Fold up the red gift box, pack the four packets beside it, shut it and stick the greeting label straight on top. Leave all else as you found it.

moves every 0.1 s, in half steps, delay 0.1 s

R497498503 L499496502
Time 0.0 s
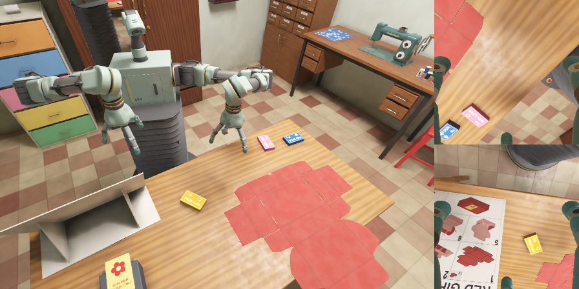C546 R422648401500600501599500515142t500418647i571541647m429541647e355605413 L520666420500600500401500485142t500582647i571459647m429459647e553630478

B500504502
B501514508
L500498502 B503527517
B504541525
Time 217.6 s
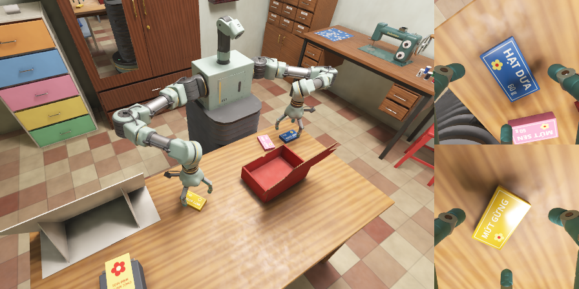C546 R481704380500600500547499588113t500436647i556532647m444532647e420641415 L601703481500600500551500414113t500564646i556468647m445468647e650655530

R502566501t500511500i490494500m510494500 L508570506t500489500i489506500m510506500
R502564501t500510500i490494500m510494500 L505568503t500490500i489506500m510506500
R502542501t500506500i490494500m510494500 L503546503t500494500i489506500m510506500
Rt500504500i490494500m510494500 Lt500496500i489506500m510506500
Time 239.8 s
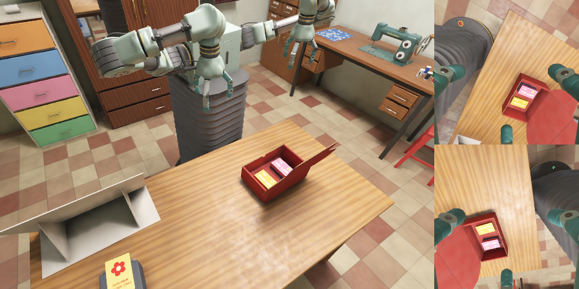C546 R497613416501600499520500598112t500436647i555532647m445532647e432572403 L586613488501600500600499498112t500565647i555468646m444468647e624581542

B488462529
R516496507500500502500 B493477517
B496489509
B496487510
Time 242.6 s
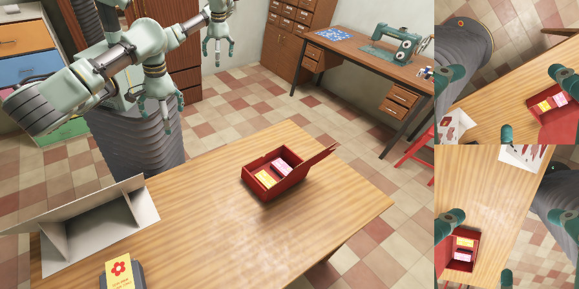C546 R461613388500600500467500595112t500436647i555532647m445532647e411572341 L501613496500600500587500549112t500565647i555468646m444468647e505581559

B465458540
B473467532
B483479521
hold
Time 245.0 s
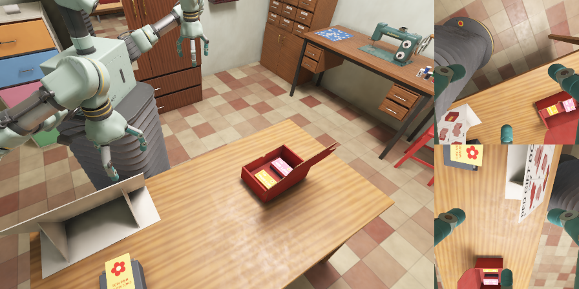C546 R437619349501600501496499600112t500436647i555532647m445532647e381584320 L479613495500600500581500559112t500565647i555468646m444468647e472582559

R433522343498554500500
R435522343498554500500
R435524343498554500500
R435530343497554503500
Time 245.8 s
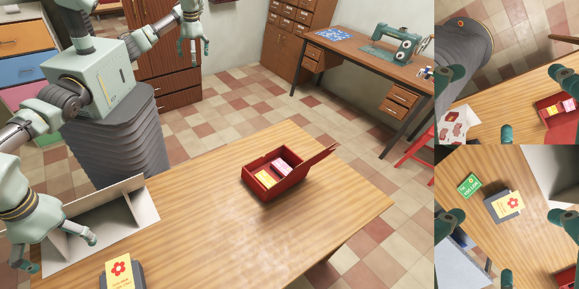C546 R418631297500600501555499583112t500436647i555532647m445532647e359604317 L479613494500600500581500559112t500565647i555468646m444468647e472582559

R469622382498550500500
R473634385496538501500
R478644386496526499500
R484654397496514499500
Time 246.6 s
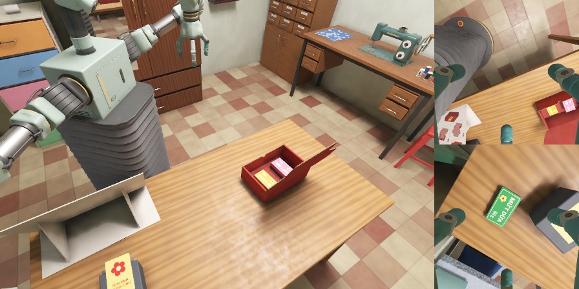C546 R412680263499600501577500563112t500436647i555532647m445532647e366609315 L479613494500600500581499559112t500565647i555468646m444468647e472582559

R512606499e545538498 Le501500498
R509560502
R503528503
R501506504
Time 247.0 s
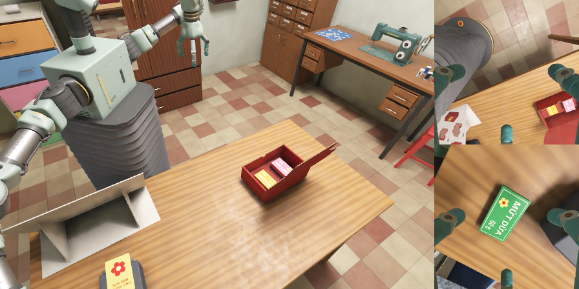C546 R414698262500600501578500563112t500436647i555532647m445532647e374614315 L479613494500600500581500559112t500565647i555468646m444468647e472582559

hold
hold
hold
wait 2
R499494504
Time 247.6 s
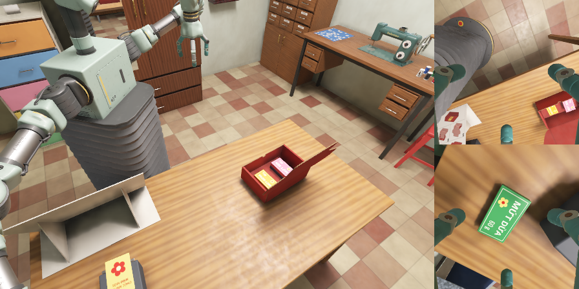C546 R414698262500600500578500563112t500436647i555532647m445532647e374614315 L479613494500600500581500559112t500565647i555468646m444468647e472582559

hold
hold
R499496504
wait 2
R499518502t500508500i493496500m507496500
R500540502t500512500i489494500m510494500
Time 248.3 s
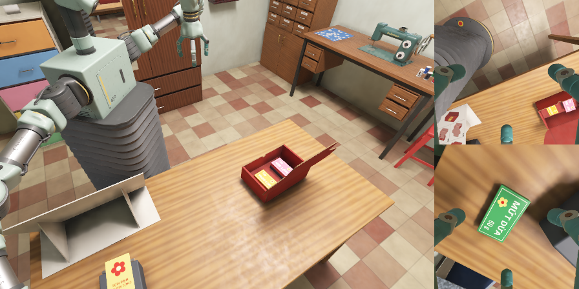C546 R414698263500600500578500563112t500436647i555532647m445532647e373614315 L479613494500600500581500559112t500565647i555468646m444468647e472582559

R502566501i489494500m510494500
R502578501t500507500i490494500m510494500
R500574502t500504500i490494500m510494500
R499560502t500504500i496497500m509495500
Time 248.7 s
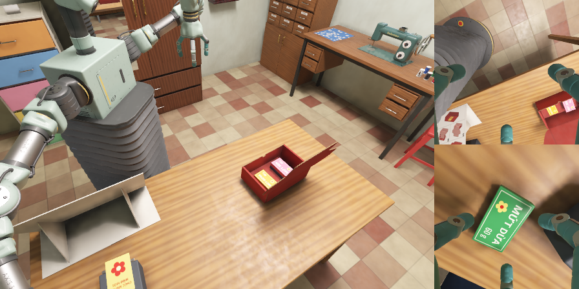C546 R415707262500600500578500563087t500448647i544525647m455526647e379618315 L479613495500600500581500559112t500565647i555468646m444468647e472582559

R499534502t500506500i496497500m504497500
R497516503t500500499i499499500m501499500
R499502502t500506499i491495498m507495498
Rt500513498i483490496m516490496
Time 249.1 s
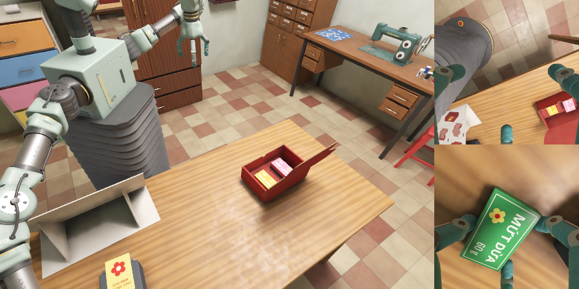C546 R415715262500600500578500563076t500451647i538522647m463522647e383623316 L479613494500600500581500559112t500565647i555468646m444468647e472582559

Rt500518498i479487494m521487494
Rt500518497i486488495m516488495
Rt500520497i491487497m510487496
R499492502t500517498i501489500m500489500
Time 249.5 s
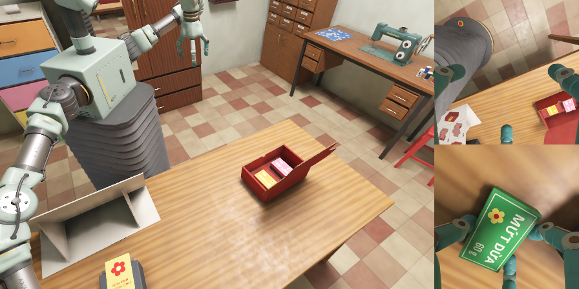C546 R415716262500600500578500563058t500451646i524520644m476520644e383624316 L479613495500600500581500559112t500565647i555468646m444468647e472582559

R499468504t500514499i505490501m495490501
R499436502t500512499i507492501m493492501
R497400503t500510499i507495501m492495501
R497382505t500510499i507496500
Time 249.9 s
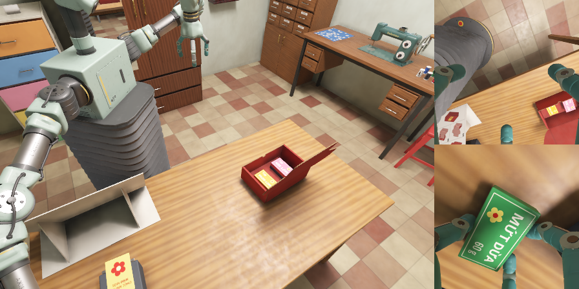C546 R415712262500600500578500563059t500450647i526519645m475519645e381621316 L479613494500600500581500559112t500565647i555468646m444468647e472582559

R497384505
R499402504t500515498i499492498m501491498
R499436502t500517498i488491497m512492496
Rt500518497i486491496m513491495
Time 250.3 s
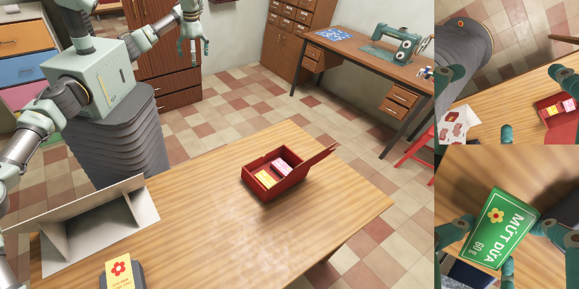C546 R415694262501600500578500563066t500450647i531520646m469519646e372613315 L479613495500600500581500559112t500565647i555468646m444468647e472582559

Ri488491496
Rt500516498i494491498m506491498
Rt500513499i503492500m498492500
Rt500510499i507494501m493494501
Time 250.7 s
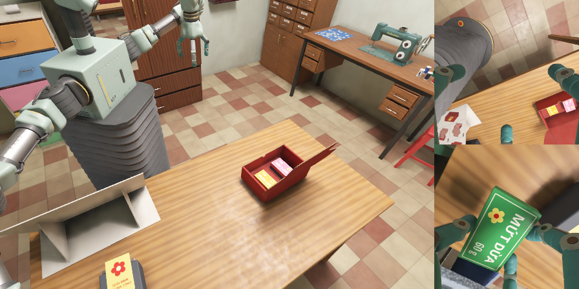C546 R415691262500600500578500563057t500451647i523520644m477520644e371613315 L479613494500600500581500559112t500565647i555468646m444468647e472582559

Rt500508499i509495501m491496501
Rt500507499i508497501m492497501
Rt500508499i504495500m496495500
R499492502t500512499i496493499m503492499
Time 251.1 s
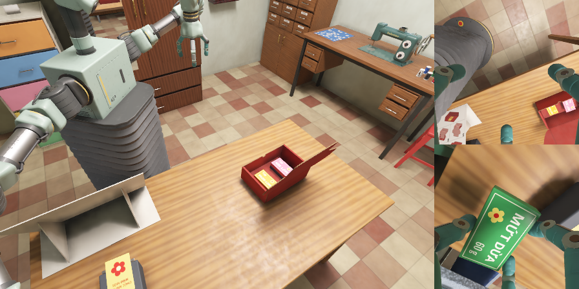C546 R415691262500600500578500563066t500451647i530520646m470520646e371613315 L479613495500600500581500559112t500565647i555468646m444468647e472582559

R495472505500496500500t500516498i489489496m510489496
R493440506500492500500t500517497i488488495m512488495
R488392511498486500500i489491496m511491496
R485348516498480500500t500516498i495492498m506493498
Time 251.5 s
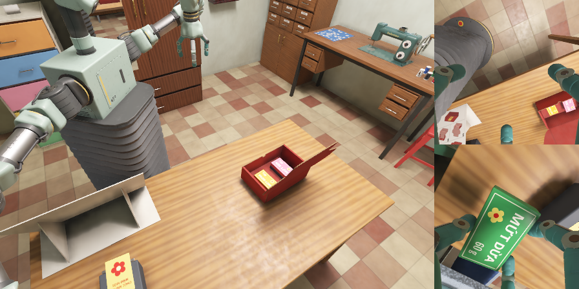C546 R414688262500600500577500564061t500451647i527519645m473519645e370612315 L479613494500600500581500559112t500565647i555468646m444468647e472582559

R489322540500476500500t500514498i500493500m500493500
R495312565500474500500t500512499i503493501m496494501
R505322600500474502500t500510499i505494501m494494501
R514334624500474502500t500509499i506495500m493495500
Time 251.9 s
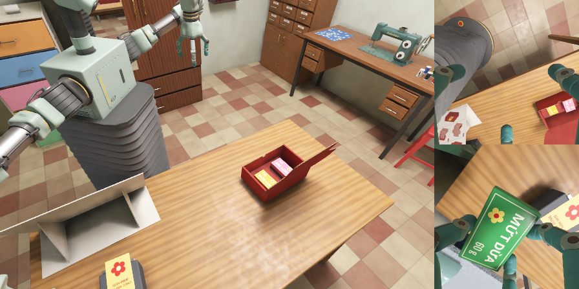C546 R413662267501600500568499573060t500451647i525520645m475520645e362610316 L479613495500600500581500559112t500565647i555468646m444468647e472582559

R517372617500478502500t500508499i507496500m493496500
R515412591500484502500i504495500m497495500
R511448563502490501500t500512499i498492499m503493499
R509462549502492501500t500516498i491489497m509489497
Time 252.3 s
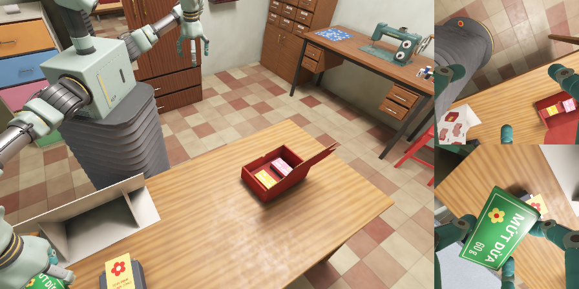C546 R415639285501600499559500581066t500451647i531520646m469520646e358609316 L479613495500600500581500559112t500565647i555468646m444468647e472582559

R508464545502492500500t500517498i488491496m512491496
R508462545500492500500i490491497m510491497
R506462546500492500500t500515498i493492498m507492498
R511460557500492500500t500513498i500492499m499493499
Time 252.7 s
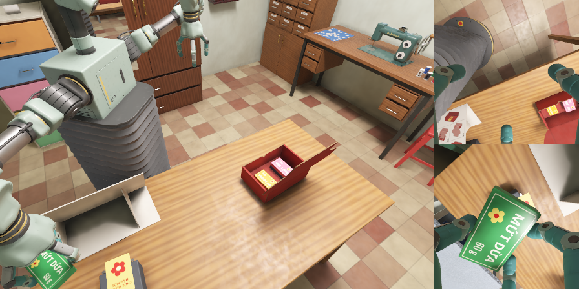C546 R417634292501600500555500584059t500451647i525520645m475520645e359607316 L479613494500600500581499559112t500565647i555468646m444468647e472582559

R525452597500486500500t500510499i504494500m495494500
R541448642500480500500t500508499i507495500m493495500
R558458678500474502500t500507499i508496501m493496501e539448501
R569472693502472501500e562442502
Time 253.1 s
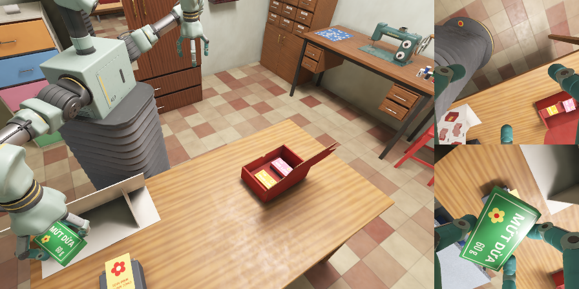C546 R421627306501600499549500587062t500451647i527520645m473520645e360602317 L479613494500600500581499559112t500565647i555468646m444468647e472582559

R575486698502472500500t500512499i498493499m502493499
R579490699504474499500t500516498i489491497m510492497
R579492699504476499500t500518498i487490496m513490496
R579492699504480499500t500517497m511491496
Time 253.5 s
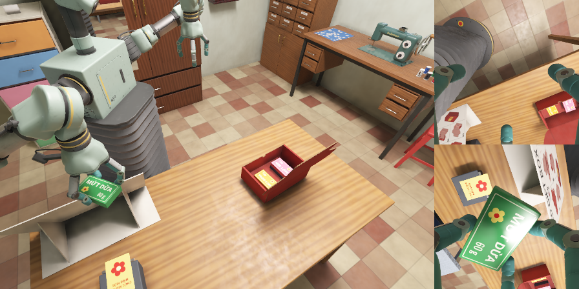C546 R433624337500600498535502594064t500451647i530520646m470520646e372592317 L479613495500600500581500559112t500565647i555468646m444468647e472582559

R576494696504486499500t500515498i496491498m504491498e659446539
R570494685503492497500t500512498i502492499m497493500
R556494651t500509499i506494500m493494501
R540496612t500508499i508495501m492495501
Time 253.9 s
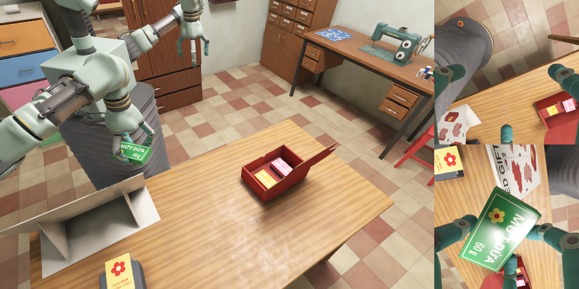C546 R445623368499600498526502597058t500451647i524520645m476520645e396583323 L479613495500600500581499559112t500565647i555468646m444468647e472582559

R523496564t500507499i508497501m493496501
Rt500508499i504495500m497495500
R502496508504500499500t500513498i496492498m504492498
R498498500t500516498i490488497m509489497
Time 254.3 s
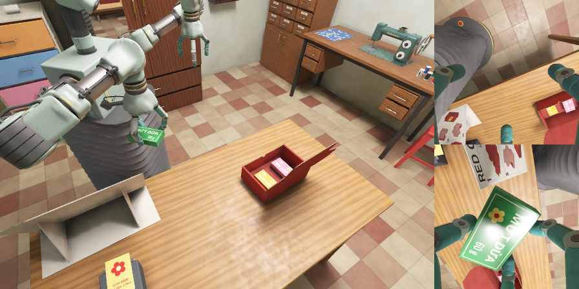C546 R451622383500600499525501597067t500451647i531521646m469520646e409580329 L479613495500600500581500559112t500565647i555468646m444468647e472582559

Rt500517498i489488496m510488496
hold
Rt500516498i494490497m507489497
Rt500515498i498492499m504490498
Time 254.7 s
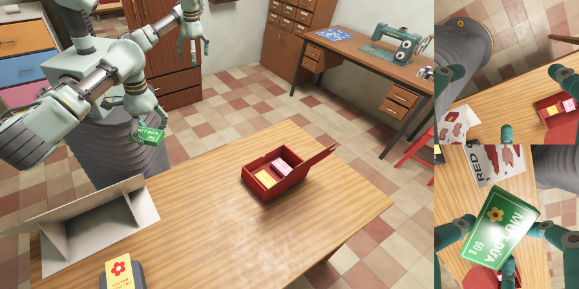C546 R451622383500600500525500597062t500450647i527518645m472519645e409580329 L479613495500600500581500559112t500565647i555468646m444468647e472582559

R496498499i500493499m503491498
R496500499t500514498i501493499m502491498
Rm501491499
Ri501493500
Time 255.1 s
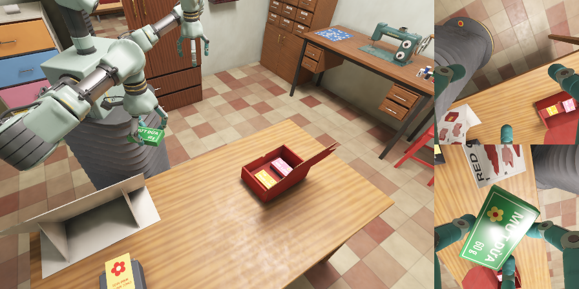C546 R451622383500600500525500597062t500450647i527519645m472519645e409580329 L479613495500600500581500559112t500565647i555468646m444468647e472582559

hold
hold
B501501499
Rt500513498i502493499m501491498 B506507493
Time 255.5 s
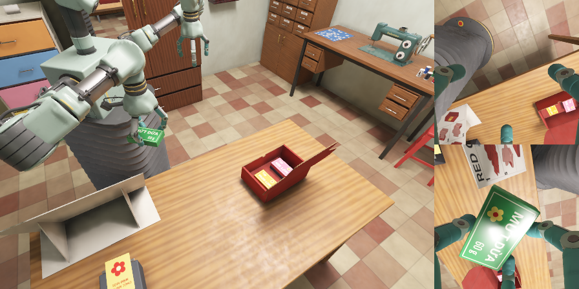C546 R451623383500600500525500597063t500450647i527519646m472520646e409581329 L479613495500600500581500559112t500565647i555468646m444468647e472582559

Rm500491499 B515517482
Ri503494500 B526529470
Ri502494500 B535538460
B541545454
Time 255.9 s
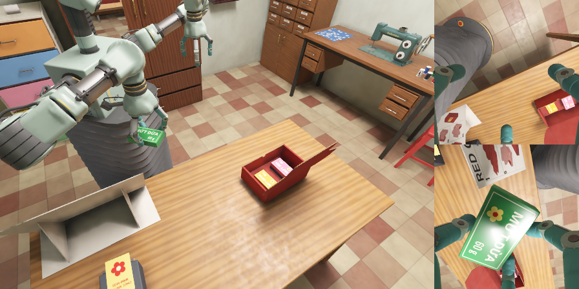C546 R452623383501600501530499596063t500450647i528518646m472519646e410581332 L485612493501600501584499555112t500565647i555468646m444468647e483582559

B543547451
B542546452
B537540457
B529532465
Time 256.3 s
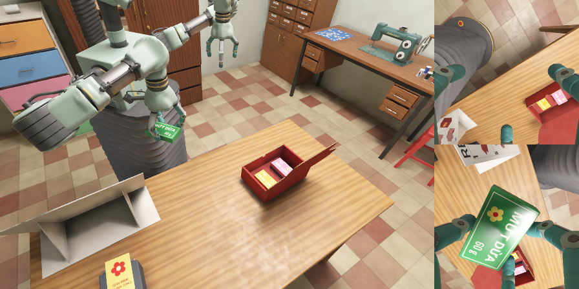C546 R465623388500600500542500591063t500450646i528519646m472520646e414581342 L512614494500600500590500544112t500565647i555468646m444468647e516582557

B519521477
B509511489
B506509492
B509519484
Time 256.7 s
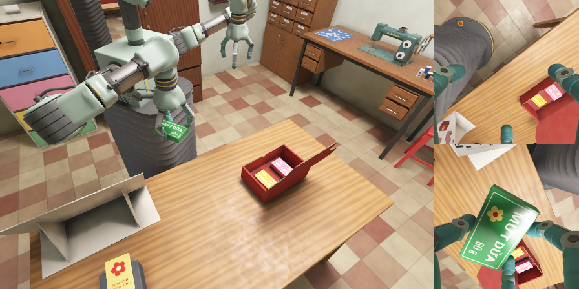C546 R470623389500600500548500588063t500450646i528519646m472520646e415581346 L525613491500600500593500537112t500565647i555468646m444468647e533581554

B515533472
B521546462
B526554455
B529558452
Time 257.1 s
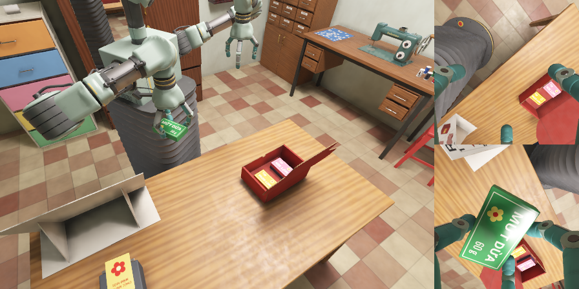C546 R471623392501600501554499584063t500450646i528519646m472520646e417580354 L532612490501600501595499530112t500565647i555468646m444468647e548582554

B528556453
B525550457
B519540465
B513527476
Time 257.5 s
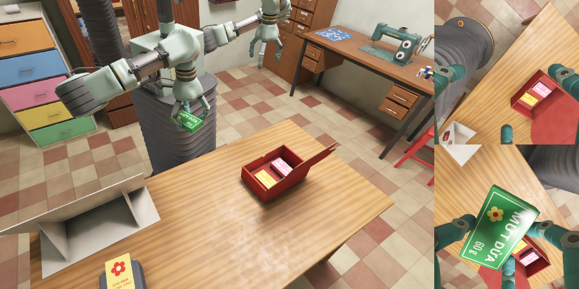C546 R483623401500600500564500577063t500450646i528519646m472520646e420581369 L556614490500600500598500518112t500565647i555468646m444468647e576582550

B506513488
B504509492
B507518486
B513533473
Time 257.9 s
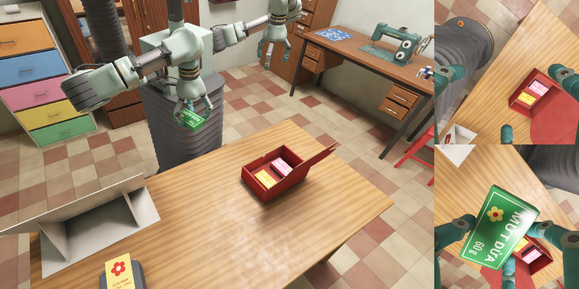C546 R484623402500600500568500573063t500450646i528519646m472520646e421581374 L562613488500600500599500513112t500565647i555468646m444468647e586581547

B518545462
B522554456
B524559453
B524558452
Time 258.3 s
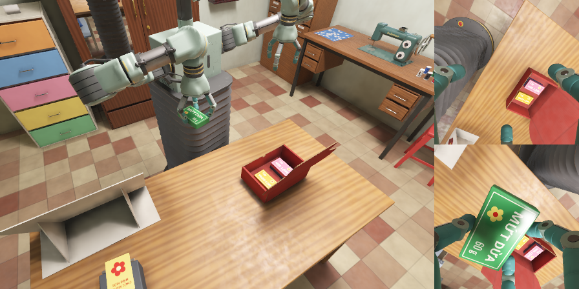C546 R490623408500600500575500567063t500450646i528519646m472519646e427580385 L575613485500600500600500504112t500565647i555468646m444468647e605582543

B522552455
B518543463
B512531474
B506516486
